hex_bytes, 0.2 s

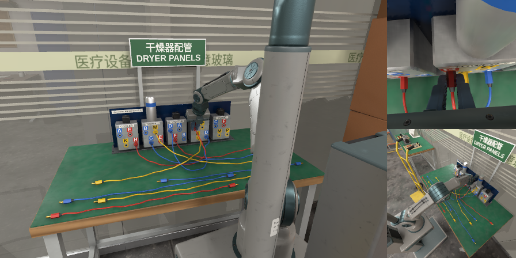R 9 429 1141, -15 87 46, 96 1 29, 14. Camera 535, 0 36 93, 100 -1 0

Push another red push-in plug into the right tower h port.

7B28057D7800800800FFF
